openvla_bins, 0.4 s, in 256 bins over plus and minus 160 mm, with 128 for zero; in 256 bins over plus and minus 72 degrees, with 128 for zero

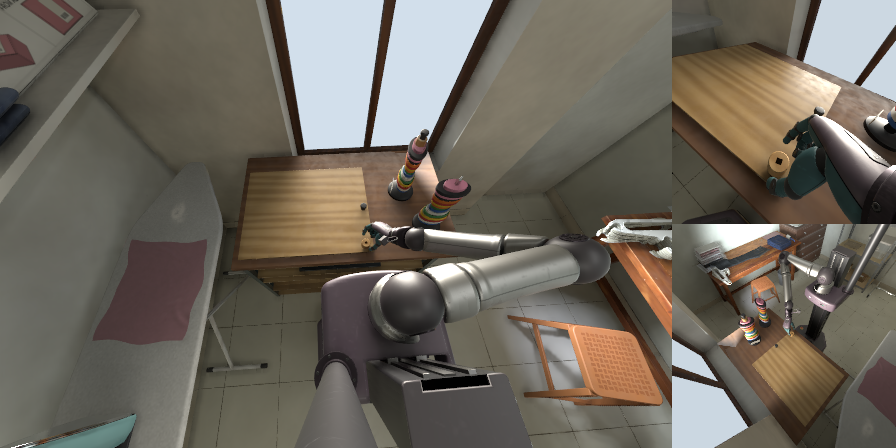R 131 69 925, -40 55 74, -33 -83 44, 38, tips 15 10 125, 15 83 125, 7 44 74, -10 41 66, -22 39 60. Base. Camera 1712, 0 -46 -89

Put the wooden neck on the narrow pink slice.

128 134 144 128 128 129 85 129 132 128 128 124 128 128 128 128 128 128 128 128 128 128 128 128 128
